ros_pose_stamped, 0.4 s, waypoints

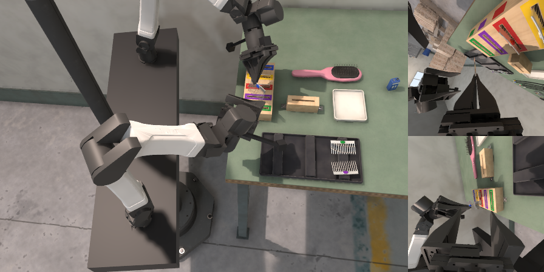R 418 -58 160, 33 83 -46, -30 -37 -88, 64. L 420 83 130, 16 -81 -57, 79 45 -41, 1. Camera 319 -657 1085, -6 50 -86, 100 -3 -9
right_pose: {position: {x: 0.4180, y: -0.0579, z: 0.1601}, orientation: {x: -0.825, y: 0.219, z: -0.063, w: 0.518}}
right_gripper: {position: 0.0640}
left_pose: {position: {x: 0.4197, y: 0.0826, z: 0.1300}, orientation: {x: 0.363, y: 0.808, z: -0.378, w: 0.271}}
left_gripper: {position: 0.0010}

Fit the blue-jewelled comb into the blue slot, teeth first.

right_pose: {position: {x: 0.3983, y: -0.0915, z: 0.1774}, orientation: {x: -0.823, y: 0.222, z: -0.063, w: 0.519}}
left_pose: {position: {x: 0.4250, y: 0.1378, z: 0.1426}, orientation: {x: 0.261, y: 0.877, z: -0.222, w: 0.336}}
left_gripper: {position: 0.0000}
